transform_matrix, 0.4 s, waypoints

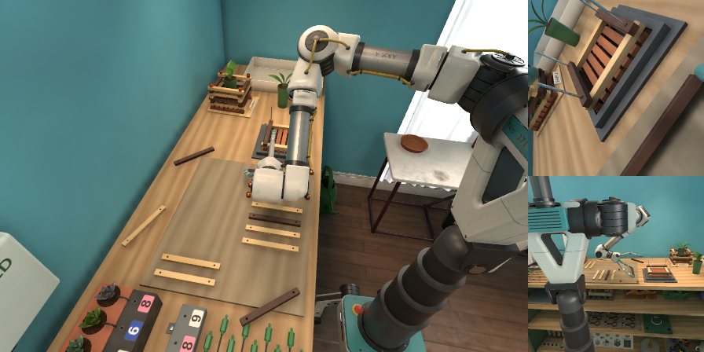R 490 -323 65, 0 -87 -49, -1 49 -87, 175, tips 0 -96 199, 85 47 198, -86 48 197. Base. Camera 461 407 721, 5 -70 -71, -99 -10 3
matrix: -1.000 -0.006 0.004 0.490 -0.007 0.486 -0.874 -0.323 0.003 -0.874 -0.486 0.065; gripper: 0.175; thumb: 0.000 -0.096 0.199; index: 0.085 0.047 0.198; middle: -0.086 0.048 0.197
base: 0.000 0.000 0.000

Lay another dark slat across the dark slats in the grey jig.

matrix: -1.000 -0.004 0.005 0.490 -0.006 0.486 -0.874 -0.324 0.001 -0.874 -0.486 0.079; thumb: 0.000 -0.108 0.192; index: 0.094 0.055 0.192; middle: -0.094 0.054 0.192
